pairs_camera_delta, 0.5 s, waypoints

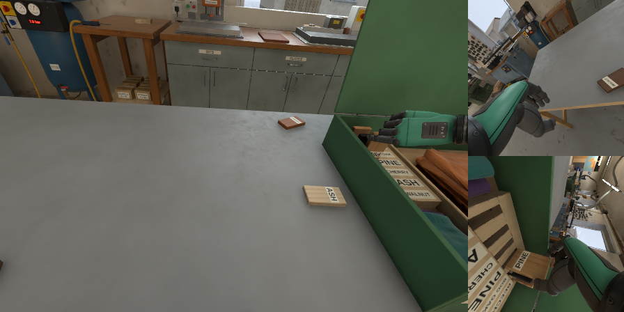R 387 -49 552, -7 -8 99, -100 -1 -7, 33, tips 17 13 124, 16 76 125, 6 45 63, -10 43 56, -22 42 51. L -571 161 102, -15 69 71, 44 69 -58, 35, tips 15 -22 124, 21 -72 125, 4 -71 125, -13 -72 122, -28 -74 109. Base. Head -20 26. Camera 1207, 8 -77 -63

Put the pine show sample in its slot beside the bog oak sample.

R: position x=+0 y=+7 z=+4 rotation rx=-0.6 ry=-0.1 rz=-0.1 grip=-15 thumb thumb_x=+2 thumb_y=+28 thumb_z=-5 index index_x=+3 index_y=-27 index_z=-7 middle middle_x=+0 middle_y=+0 middle_z=+0 ring ring_x=+0 ring_y=+0 ring_z=+0 little little_x=+1 little_y=-1 little_z=+0 | L: position x=+0 y=+0 z=+0 rotation rx=+0.2 ry=+0.0 rz=+0.0 grip=+1 thumb thumb_x=+0 thumb_y=+0 thumb_z=+0 index index_x=+0 index_y=+0 index_z=+0 middle middle_x=+0 middle_y=+1 middle_z=+0 ring ring_x=+0 ring_y=+0 ring_z=+0 little little_x=+0 little_y=+0 little_z=+0 | base forward=+0 left=+0 turn_left=+0.0 | head pan=+0.9 tilt=+0.7
